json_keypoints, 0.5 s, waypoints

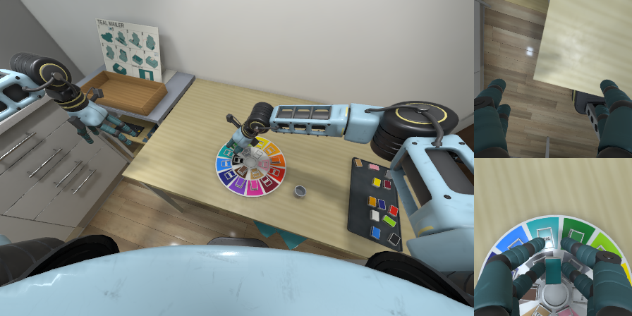R 510 30 83, 22 35 -91, 84 -54 0, 18, tips 19 -17 131, 19 17 131, -19 18 131, -19 -17 131. L 439 444 195, 0 0 -100, 0 -100 0, 112, tips 19 66 131, 19 -66 131, -19 -66 131, -19 66 131. Base. Camera 122 5 611, 52 3 -85, 5 -100 0
{"right": {"points": [483.7, -11.8, 192.1, 494.5, 40.3, 82.9, 526.2, 19.9, 82.8], "thumb": [18.6, -17.0, 131.1], "index": [18.6, 17.0, 131.1], "middle": [-18.6, 17.7, 131.3], "ring": [-18.6, -17.4, 131.2]}, "left": {"points": [439.4, 444.4, 314.7, 439.2, 378.6, 194.7, 439.2, 510.3, 194.8], "thumb": [18.6, 66.1, 131.0], "index": [18.6, -66.1, 131.0], "middle": [-18.6, -66.1, 131.0], "ring": [-18.6, 66.1, 131.0]}, "base": [0.0, 0.0, 0.000]}

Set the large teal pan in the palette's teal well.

{"right": {"points": [501.1, 33.6, 166.7, 503.9, 87.6, 58.0, 538.3, 72.8, 58.0], "thumb": [18.6, -17.1, 131.1], "index": [18.6, 16.7, 131.2], "middle": [-18.6, 12.4, 130.0], "ring": [-18.6, -11.8, 129.4]}, "left": {"points": [439.4, 444.2, 314.8, 439.1, 378.4, 194.8, 439.1, 510.1, 194.8]}, "base": [0.0, -0.1, 0.000]}
